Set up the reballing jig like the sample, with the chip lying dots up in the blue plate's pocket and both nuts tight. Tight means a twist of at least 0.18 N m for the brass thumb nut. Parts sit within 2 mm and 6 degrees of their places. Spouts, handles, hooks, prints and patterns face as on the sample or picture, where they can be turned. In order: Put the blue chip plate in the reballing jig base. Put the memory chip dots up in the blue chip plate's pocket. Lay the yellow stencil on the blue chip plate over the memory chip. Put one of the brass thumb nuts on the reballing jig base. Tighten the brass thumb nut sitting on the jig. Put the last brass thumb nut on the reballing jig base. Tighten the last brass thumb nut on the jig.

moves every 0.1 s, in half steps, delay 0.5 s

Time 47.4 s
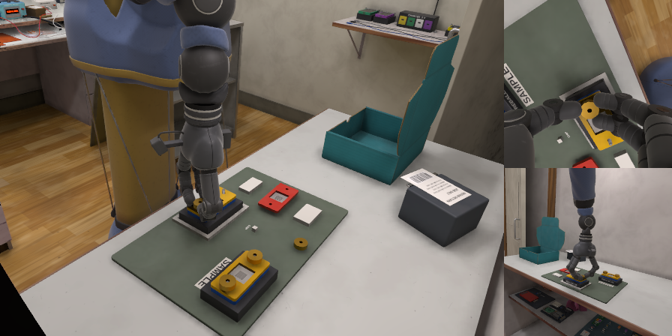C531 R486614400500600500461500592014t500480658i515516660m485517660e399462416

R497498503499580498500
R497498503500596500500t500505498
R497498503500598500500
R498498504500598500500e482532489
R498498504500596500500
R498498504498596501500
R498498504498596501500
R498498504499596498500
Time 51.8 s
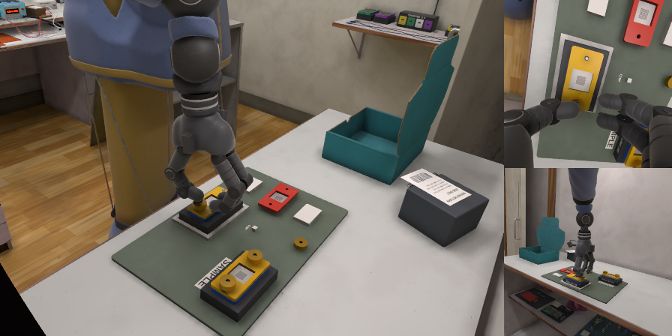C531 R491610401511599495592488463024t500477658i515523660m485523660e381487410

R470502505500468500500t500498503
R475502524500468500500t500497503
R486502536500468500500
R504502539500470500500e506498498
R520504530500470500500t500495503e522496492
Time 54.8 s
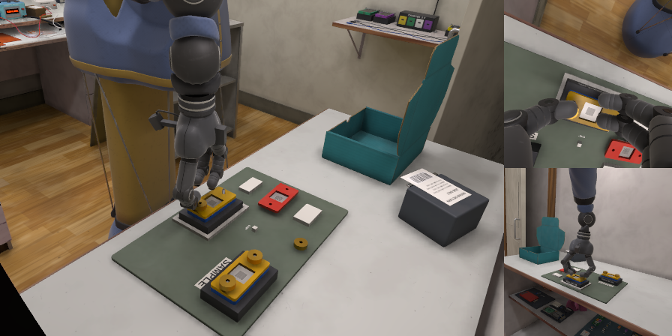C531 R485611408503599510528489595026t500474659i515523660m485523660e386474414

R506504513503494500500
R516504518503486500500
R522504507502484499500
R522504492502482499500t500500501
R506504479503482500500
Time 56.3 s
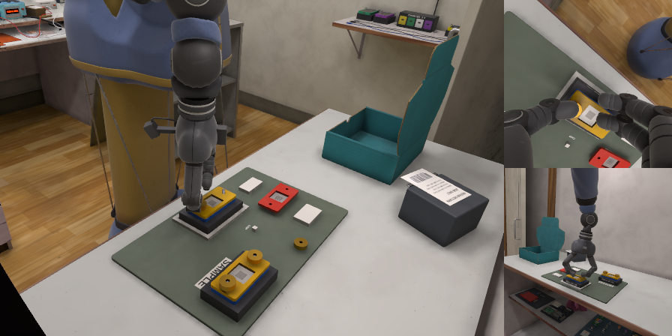C531 R483611408500599511498489599026t500474659i515523660m485523660e390469415

R489502475502482499500
R473502484500482500500
R466500497501484502500t500495503
R471500515501484502500
R481502527501482502500t500496503
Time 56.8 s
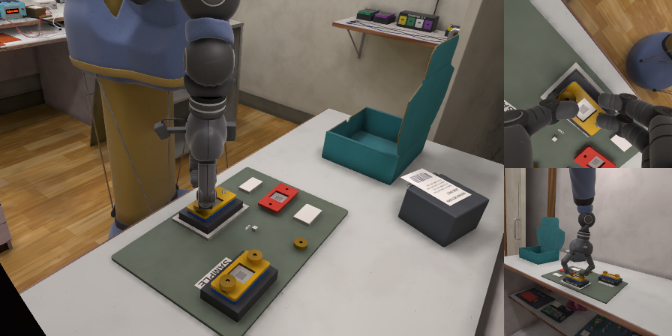C531 R487611407498599511482488598023t500477658i515523660m485523660e396467414

R499504530501482502500
R515504524501482502500
R522504505501482502500t500500502
R519504489503482500500
R506504476503482500500
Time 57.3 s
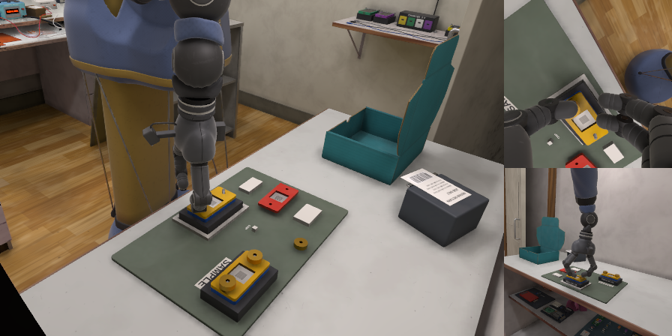C531 R481611407496599511466489593027t500473659i515523660m485523660e394465416

R488502474500484500500
R473502484500484500500
R466502497500482500500e487496506
R469502513501482502500t500495502e494494505
R481502527501484502500e501496502
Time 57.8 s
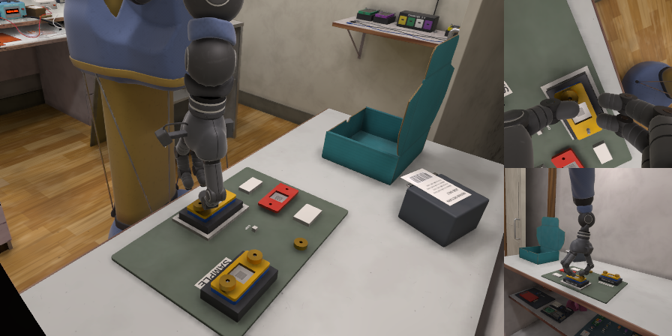C531 R485611406494599510451488587023t500478658i515523660m485523660e401463415

R499504527501484502500
R515504521501482502500t500500501
R522504505501482502500t500500502
R521504490501482502500
R506502476501482502500
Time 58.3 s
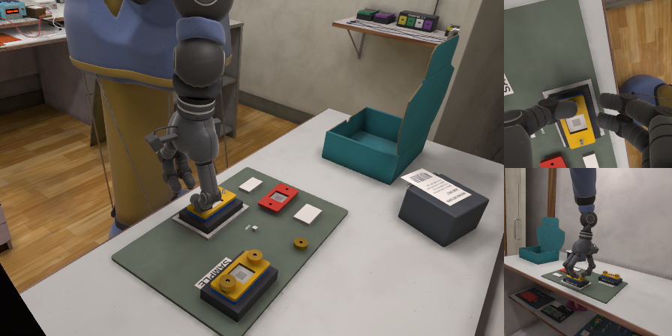C531 R479611406493599509438489578027t500473659i515523660m485523660e398460417

R489502472503482500500
R475502480503484500500
R466502495500484500500
R472502513498482501500t500496503
R482502526500482503500
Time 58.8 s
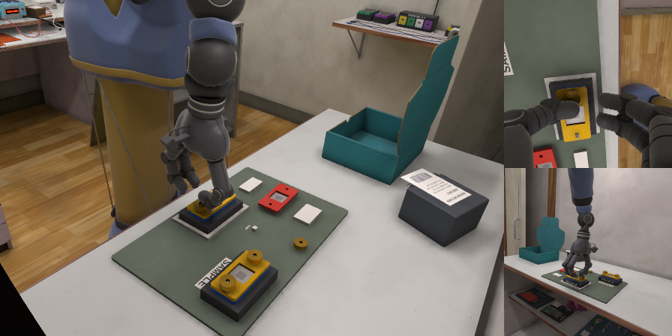C531 R483611405491599507426489567023t500477658i515523660m485523660e405458417

R501504528501484502500
R515504521501484502500
R522504505501482502500t500499502
R522504489501482502500
R508502475501482502500
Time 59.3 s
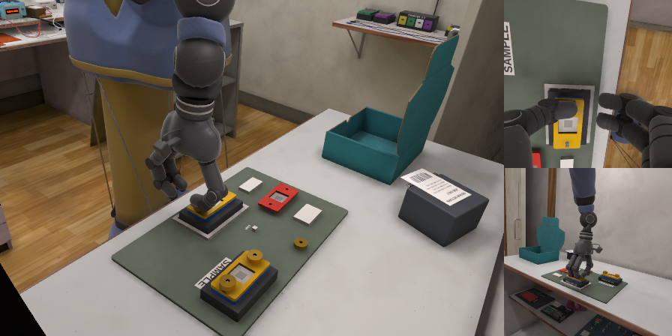C531 R478611404491599506416489554026t500474659i515523660m485523660e402456419

R492500470501482502500t500495503
R475500480501482502500
R468502493500484500500t500495503
R474502501
R487502503500498503500
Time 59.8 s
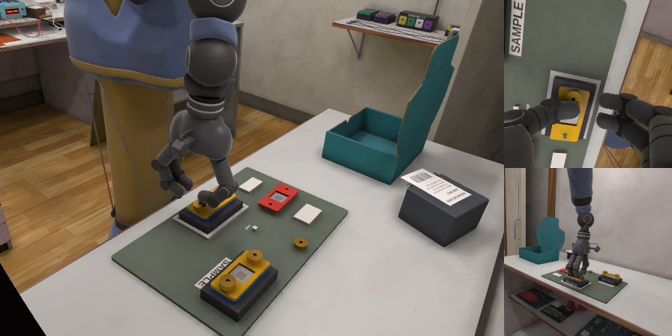C531 R482611404490599505409489540023t500478658i515523660m485523660e408455418

R496504501
Rt500500502
Rt500500502
R508498501t500500502
R521494500499500498500
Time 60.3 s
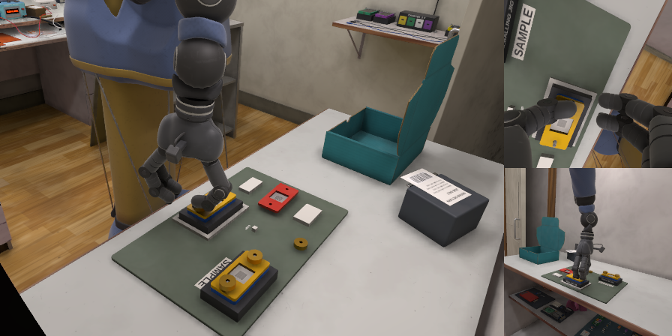C531 R478611401490599504405489530027t500473659i515523660m485523660e405454419

R530494504498500494500t500500501
R526494509497500490500
R521496506495500488500t500501499
R514500501495500488500t500501498
R508506501498500491500
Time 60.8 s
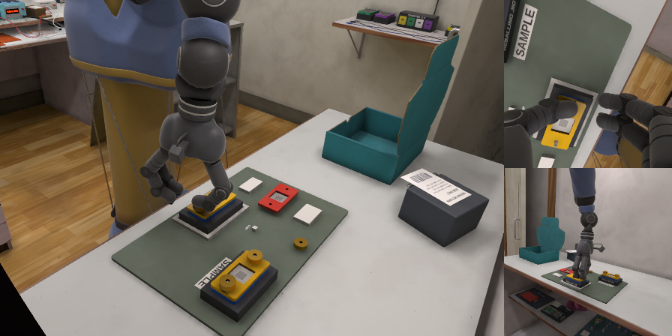C531 R480611401489599503405489529025t500475660i515523660m485523660e406454419

R503510503
R498510501499500498500
R498508501
R500504503
R500502503
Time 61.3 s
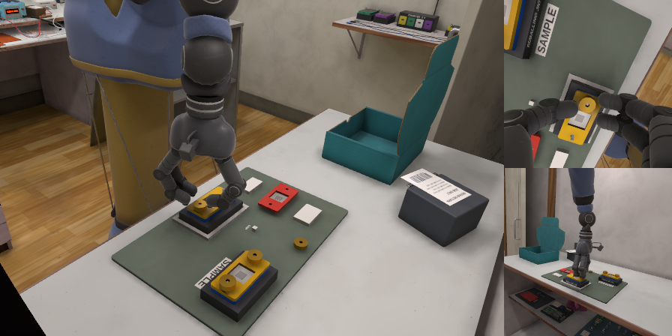C531 R486611401499600500404499530025t500476659i515523660m485523660e402457418

hold
hold
hold
R500496503500502500500t500505500i500495500m500495500
R500496503500508500500
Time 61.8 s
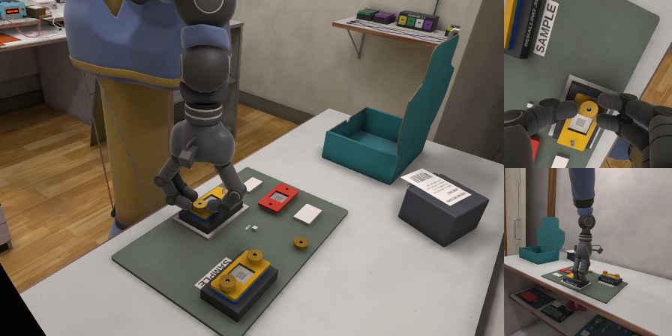C531 R486614401499600500404500530025t500476659i515523660m485523660e402459417

R500498503499530498500i500495500
R498498501499552498500t500498500i500495500m500495500e488518492
R497498503500562500500t500499500i500500501m500500501
R498498501500564500500t500504497i500497498m500497498
R500498503500564500500t500510495i500495497m500494496
R500498503500564500500t500513493i500491495m500490495
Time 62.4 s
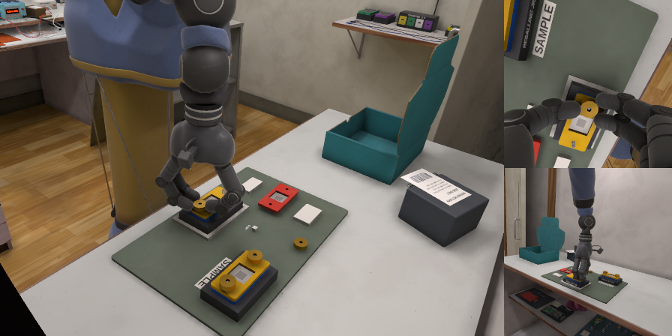C531 R486614401500600500408500539017t500479659i515518660m485519660e401460417

R498496501498562501500
R498496504497562500500t500512494i500490495m500490495
R498496504499564498500t500511495m500490495
R497496503500564500500e489520493
R497496503500564500500m500490495
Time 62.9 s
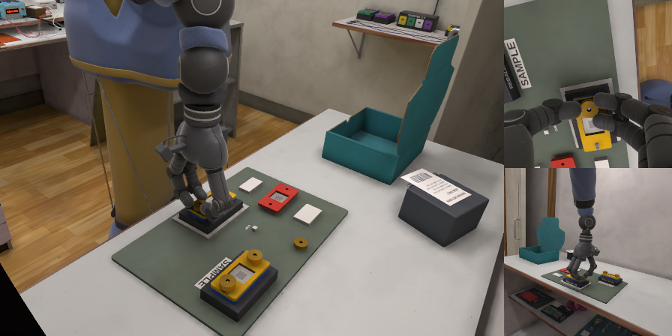C531 R486614400500600501446499584013t500481657i515516659m485517659e397465415

R498496504500562500500
R498496504500562500500
R498496504500564500500
R498496504500564500500
R498496504500564500500
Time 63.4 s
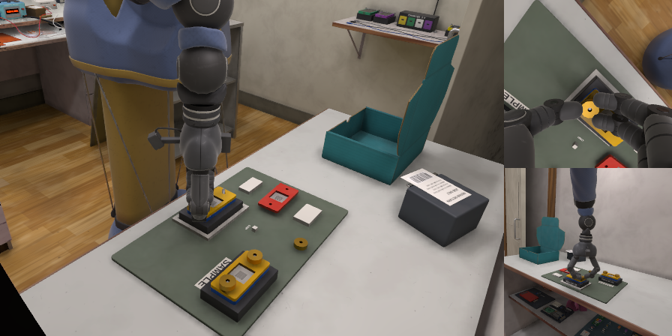C531 R486614400500600500503500600012t500482657i515516660m485517660e394470413

R498496504500562500500
R498496504500562500500e492518494
R498496504500564500500
R498496504497564500500
R498496504499564498500
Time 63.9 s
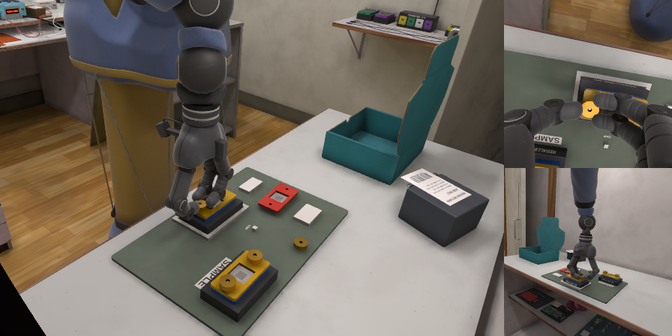C531 R485614401500600500558500581012t500482658i515516660m485517660e390475411

R498496504500564500500
R498496504500564500500
R500496503500564500500
R500496503499564498500
R500496503499564498500
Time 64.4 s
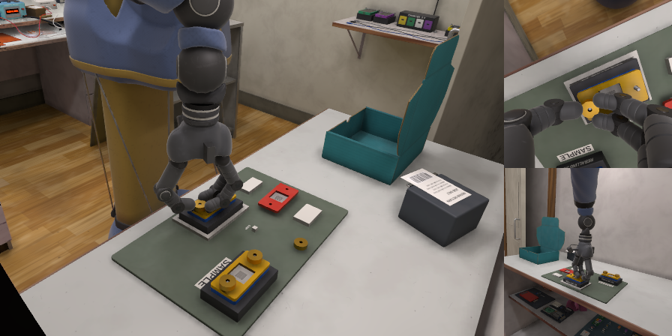C531 R485614401500600500594500535012t500482657i515516660m485517660e388480410

R500496503499564498500
R500496503500562500500i500491495m500488494
R500496503500546500500
R498496501500532500500
R498496501499524498500e494508500
